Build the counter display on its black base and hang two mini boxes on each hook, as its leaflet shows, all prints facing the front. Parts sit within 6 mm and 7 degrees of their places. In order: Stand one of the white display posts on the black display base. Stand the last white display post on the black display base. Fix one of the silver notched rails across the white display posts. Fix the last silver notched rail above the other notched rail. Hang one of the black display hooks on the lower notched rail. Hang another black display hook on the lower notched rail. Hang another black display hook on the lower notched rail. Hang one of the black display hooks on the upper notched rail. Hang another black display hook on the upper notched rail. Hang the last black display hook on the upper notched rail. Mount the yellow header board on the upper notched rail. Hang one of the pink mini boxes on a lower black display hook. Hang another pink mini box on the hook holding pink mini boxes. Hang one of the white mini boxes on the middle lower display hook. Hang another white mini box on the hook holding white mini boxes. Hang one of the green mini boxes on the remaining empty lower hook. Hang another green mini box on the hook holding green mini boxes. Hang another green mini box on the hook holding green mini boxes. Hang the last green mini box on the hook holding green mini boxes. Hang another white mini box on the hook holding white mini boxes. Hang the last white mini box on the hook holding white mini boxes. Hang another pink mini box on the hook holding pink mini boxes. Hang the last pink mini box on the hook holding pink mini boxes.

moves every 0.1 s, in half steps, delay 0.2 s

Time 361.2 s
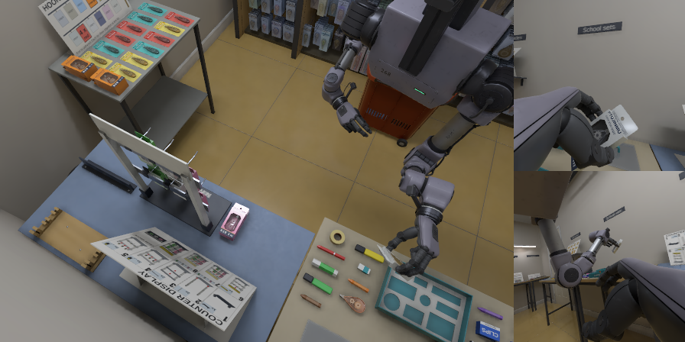C561 R611755434574547452477450416064t515507624i524586625m505586626r489540566l473538560e616708537 L592708292430557456486549586051t514487624i523421625m505421625r488457555l472459551e650746390

B506476495
B507469493
B509464492
Lt502485499m500509498 B510459491
B511454489
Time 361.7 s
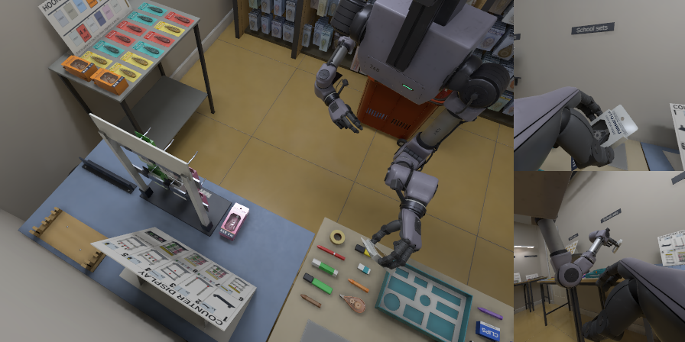C561 R601755439573547451476450417064t515507624i524586625m505586626r489540566l473538560e608708543 L579708298429557458487549586051t514487624i523421625m505421625r488457555l472459551e639746395

B512449488
B513446488
B514442487
B515437486
B516434485
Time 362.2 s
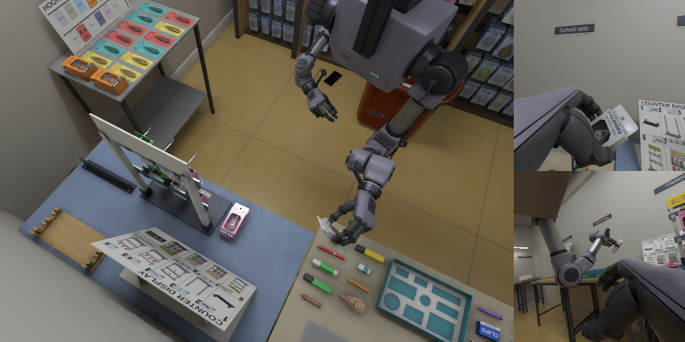C561 R578755454571547448472450418064t515507624i524586625m505586626r489540566l473538560e588708557 L550708314428557461491549587051t515487625i523421625m505422625r488457555l472459551e614746408

B516433485
L500500500 B516432485
B517430485
B517430484
B517430484
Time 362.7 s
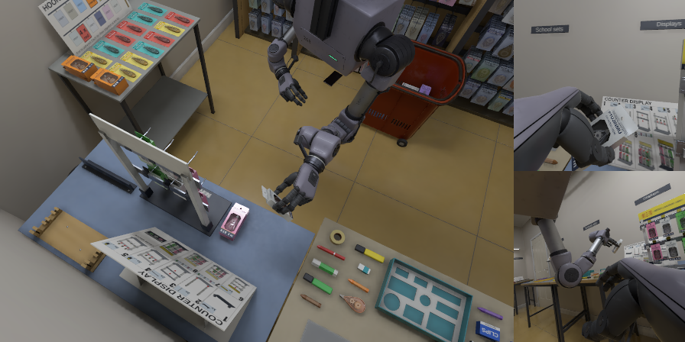C561 R547755475568547444468450420064t515507624i524586625m505586626r489540566l473538560e563708578 L511708337426557465496549587051t515487625i523421625m505422625r488457555l472459551e580746428

B516431485
B516431485
B516432485
B515435485
B515437486
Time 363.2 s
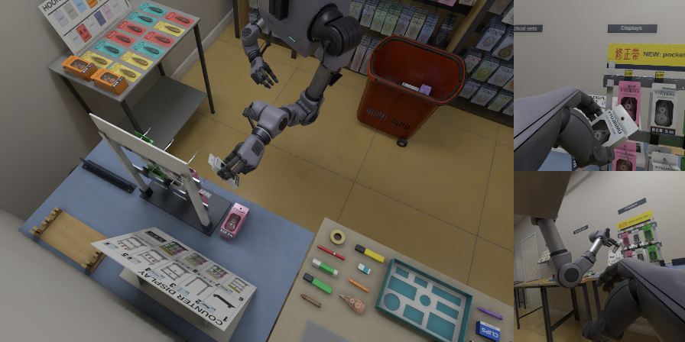C561 R515755500565547440463450422064t515507624i524586625m505586626r489540566l473538560e537708602 L471708365424557469501549587051t515487625i523421625m505422625r488457555l472459551e545746451

B514441486
B514444487
B512449489
B511453490
B510459491
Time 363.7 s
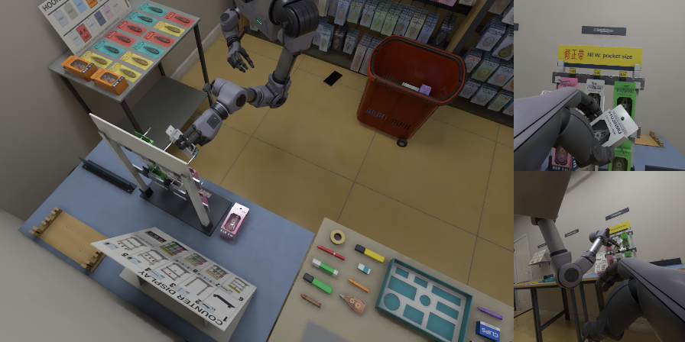C561 R487755524561547437459450424064t515507624i524586625m505586626r489540566l473538560e516708624 L437708391422557473505549587051t515487625i523421625m505422625r488457555l472459551e516746473

B509464492
B508470493
B506475494
B504482496
B503488497
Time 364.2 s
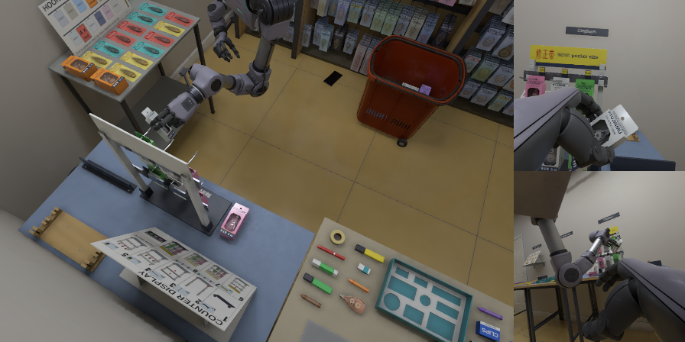C561 R471755540559547434456450425064t515507624i524586625m505586626r489540566l473538560e502708639 L416708409421557476508549587051t515487625i523421625m505422625r488457555l472459551e497746488

B502494498
hold
hold
hold
hold
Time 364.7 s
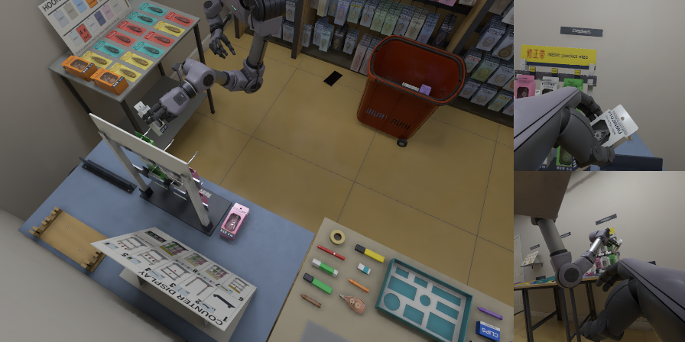C561 R466755544559547434456450425064t515507624i524586625m505586626r489540566l473538560e499708643 L410708414421557477509549587051t515487625i523421625m505422625r488457555l472459551e492746492

hold
L508496494502494504500
L520494488504488508500
L532492481504482512500
L540492477506476518500
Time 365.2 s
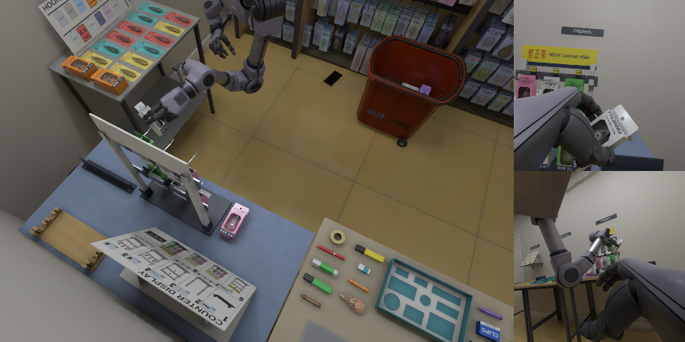C561 R467755544559547434456450425064t515507624i524586625m505586626r489540566l473538560e499708643 L411708413421556476507548587051t515487625i523421625m505422625r488457555l472459551e493746492

L544492477506474520500
L544490477506472520500
L546490475506472522500
L546492477506472524500
L546494477504470524500
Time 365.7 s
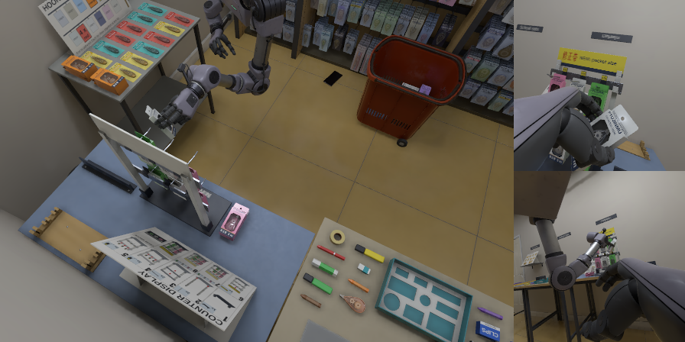C561 R467755544559547434456450425064t515507624i524586625m505586626r489540566l473538560e499708643 L422705407419545461481542589051t515487625i523421625m505422625r488457555l472459551e500747490

L542496479502470522500
L540498479502472522500
L540498477502472524500
L540500477502472524500
L536500479500474524500
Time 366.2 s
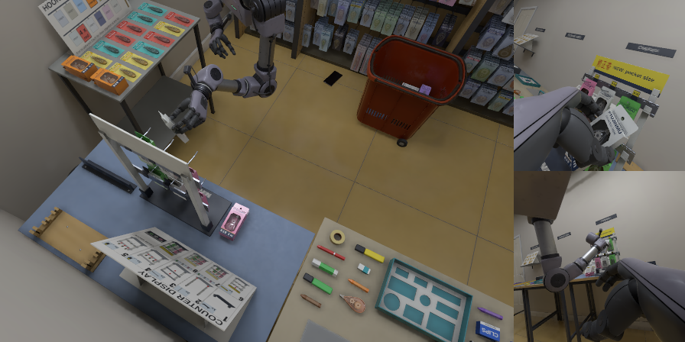C561 R467755544559547434456450425064t515507624i524586625m505586626r489540566l473538560e499708643 L434703400424530442450531581051t515487625i523421625m505422625r488457555l472459551e508747487

L532502477498474524500
L528502475498474526500
L523504470498474526500
L515506468498474526500
L505504466496478522500
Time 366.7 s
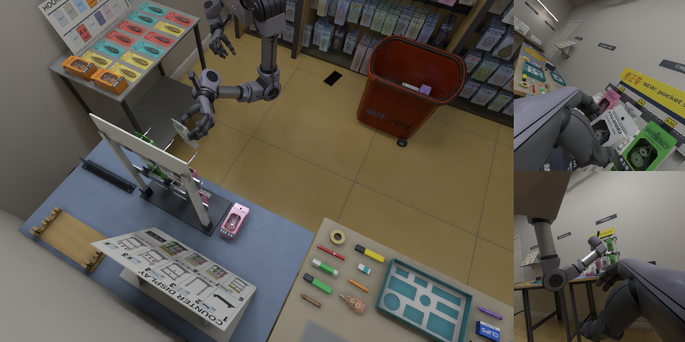C561 R467755544559547434456450425064t515507624i524586625m505586626r489540566l473538560e499708643 L444702393436513424426516565051t515487625i523421625m505422625r488457555l472459551e511747482

L495502468496482518500
L491502472498490512500
L490502476500494508500
L490500478
L490500480
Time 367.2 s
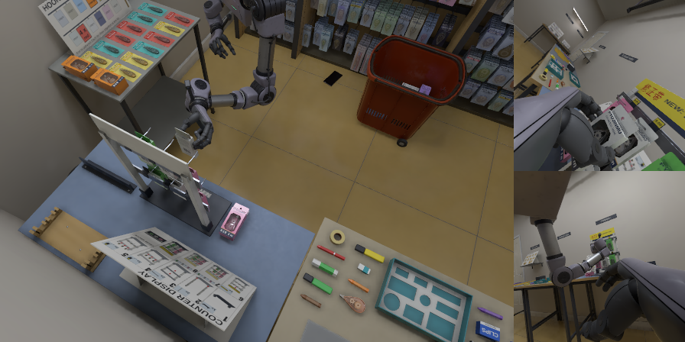C561 R467755544559547434456450425064t515507624i524586625m505586626r489540566l473538560e499708643 L445703384450500414414502550051t515487625i523421625m505422625r488457555l472459551e506745474

L494500486
L496500494
hold
L498500500
hold
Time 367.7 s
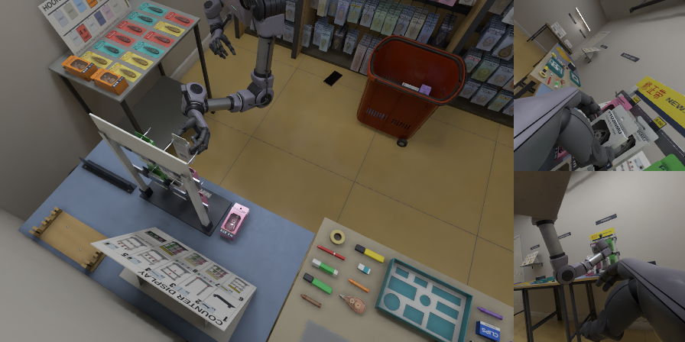C561 R467755544559547434456450425064t515507624i524586625m505586626r489540566l473538560e499708643 L443703380451499413413501549051t515487625i523421625m505422625r488457555l472459551e503744471

hold
hold
L498484496502502498500
L494468490
L494468488502502498500
L494480488
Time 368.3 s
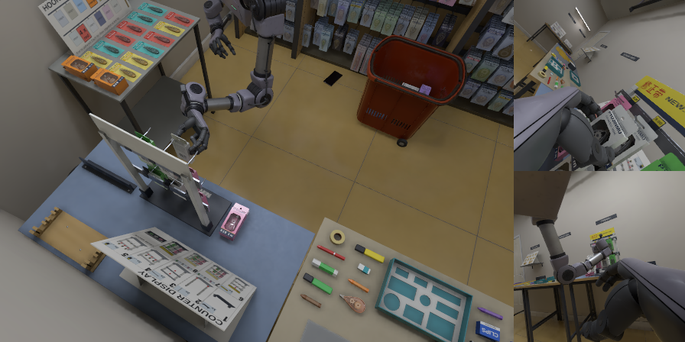C561 R467755545559547434456450425064t515507624i524586625m505586626r489540566l473538560e499708643 L443702379450500413413501550051t515487625i523421625m505422625r488457555l472459551e502744470

L496492490
L494498490
L492502488
L492504484
L492506484
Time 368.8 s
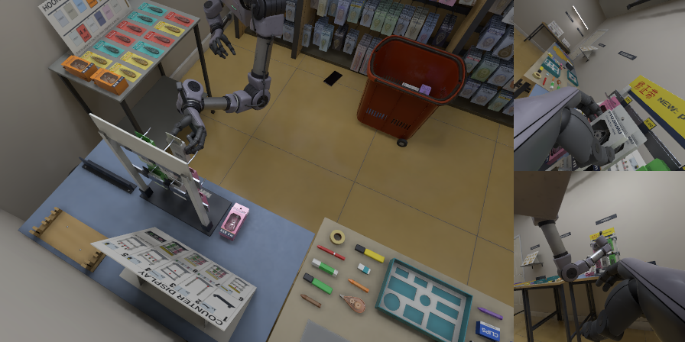C561 R467755544559547434456450425064t515507624i524586625m505586626r489540566l473538560e499708643 L441697376449501414414501551051t515487625i523421625m505422625r488457555l472459551e499742466

L492504484
L490502480
L488500478
L488500478
L490500480
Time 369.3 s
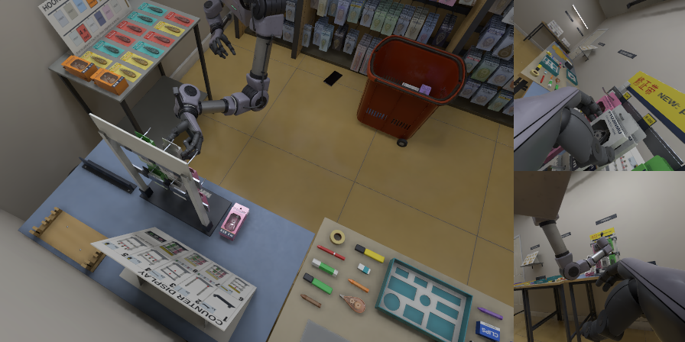C561 R467755544559547434456450425064t515507624i524586625m505586626r489540566l473538560e499708643 L439698372449501414414501551051t515487625i523421625m505422625r488457555l472459551e497741463

L494500488
hold
hold
Lt500488498i500505500m500507498
Lt500496500i500502500m500502500
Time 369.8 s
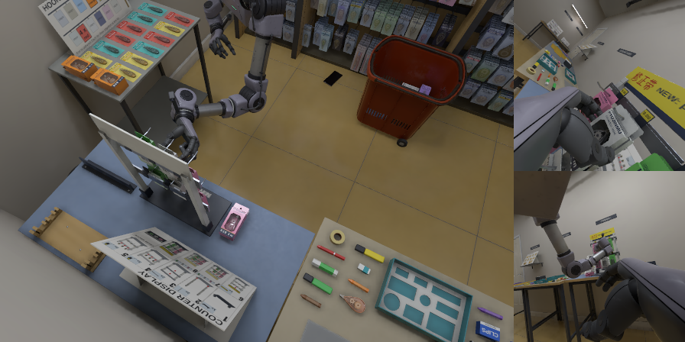C561 R467755544559547434456450425064t515507624i524586625m505586626r489540566l473538560e499708643 L437698368449501414414501551051t515487625i523421625m505422625r488457555l472459551e495739460

Lt500501500i500499500m500499500
hold
Li500499500m500499500
Lt500501500i500499500m500499500
Lt500503500i500497500m500497500
Lt501505500i500495500m500494500r500501503l500501502
Lt501503500m500495500r500501505l501502505
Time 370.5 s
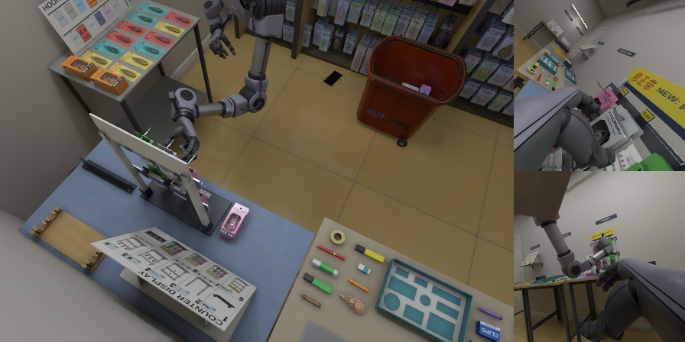C561 R467755544559547434456450425064t515507624i524586625m505586626r489540566l473538560e499708643 L437698368449501414414501551056t514490625i524419625m505419625r488457555l472459551e495740460

Lr500501505l501502506
L502500504t500499500r500501506l500502505
L510500520r500501505l500501503
L521500536t500501500i500498500m500499500r500501504l500500502
L523502538500502498500
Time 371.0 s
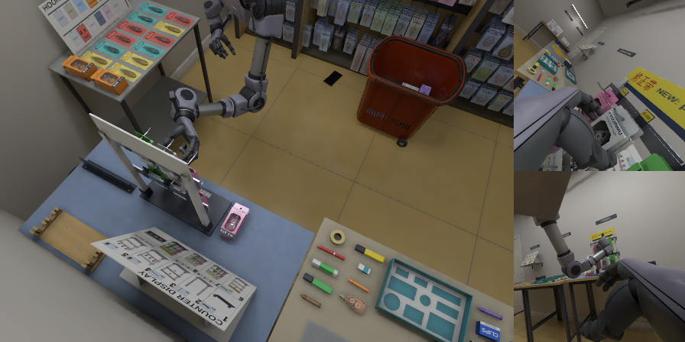C561 R467755544559547434456450425064t515507624i524586625m505586626r489540566l473538560e499708643 L437698368449501414414501551063t515493625i524415625m505414625r489459563l473462558e495740460

L519500530500502496500m500499500r500501501l500500501
L514502520502502490500
L516504518504504484500
L522510514506508478500
L528520509507510470500
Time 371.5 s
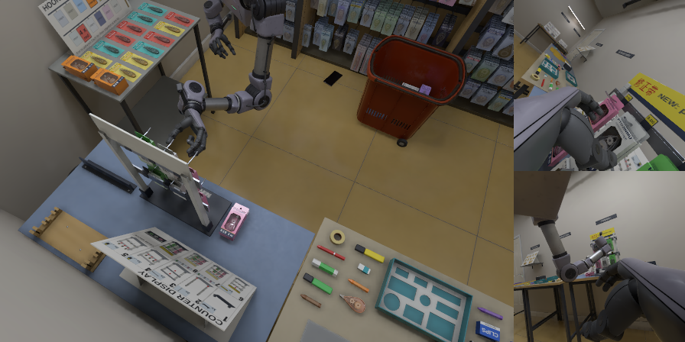C561 R467755544559547434456450425064t515507624i524586625m505586626r489540566l473538560e499708643 L442699377448505415415505552066t515494625i524413625m505413625r489460566l473462559e501743466

L530524499507510466500
L528528491507510466500
L524532486509510466500
L524534484509510466500
L524536480511510466500
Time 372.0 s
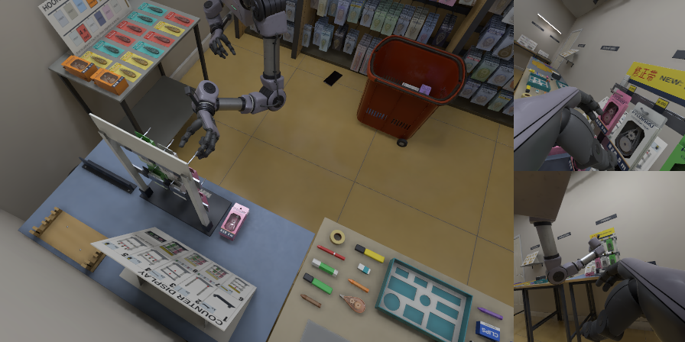C561 R467755544559547434456450425064t515507624i524586625m505586626r489540566l473538560e499708643 L449706377445527421425525561066t515494625i524413625m505413625r489460566l473462559e515742464

L524536476511510466500
L524536474511510468500
L524538474511510466500
L523538472511512466500
L523536470511512466500
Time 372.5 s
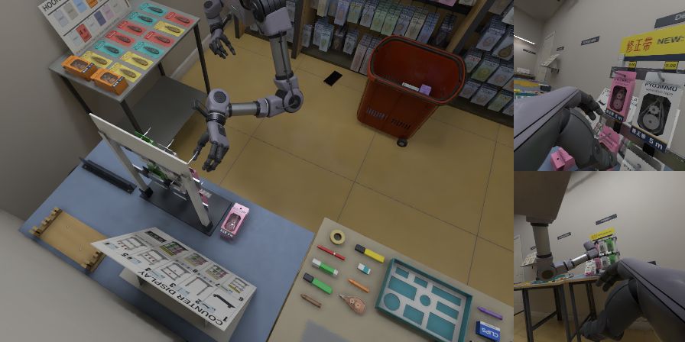C561 R467755544559547434456450425064t515507624i524586625m505586626r489540566l473538560e499708643 L456717371450551430442540571066t515494625i524413625m505413625r489460566l473462559e532735455

L523536468511512466500
L521536470511512468500
L521534470511512468500
L521534468511514466500
L519532466511516468500
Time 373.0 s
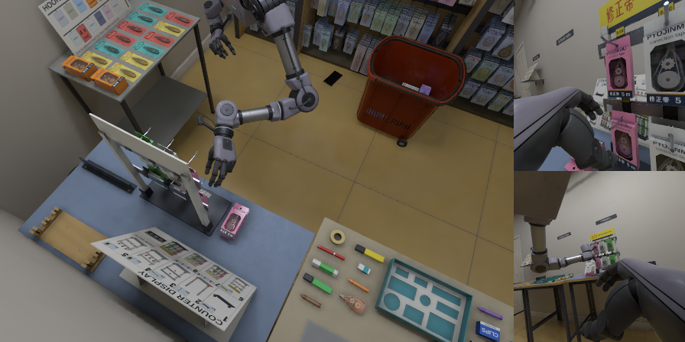C561 R467755544559547434456450425064t515507624i524586625m505586626r489540566l473538560e499708643 L462728363463572442465547581066t515494625i524413625m505413625r489460566l473462559e544724446

L517530468511516470500
L515530470513518470500
L513530472513520472500
L513528472511522472500
L511526472512524474500
